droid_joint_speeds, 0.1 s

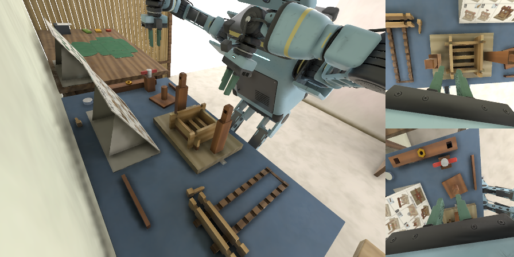R joints 153 74 -104 112 -74 103 -50, 420 -396 298, 1 0 -100, -100 1 -1, 28. L joints 143 34 -91 126 100 -85 76, 405 94 286, 24 -6 -97, -26 -96 0, 26. Torso joints 390. Base. Camera 849 453 567, -51 -57 -65, -80 59 11

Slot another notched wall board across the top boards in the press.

[0.02, -0.01, 0.01, -0.02, 0.01, 0.02, 0.00, 0.75, -0.03, 0.39, 0.11, -0.42, 0.24, -0.22, -1.47, 0.76, -0.010, 0.000, 0.000, 0.00]
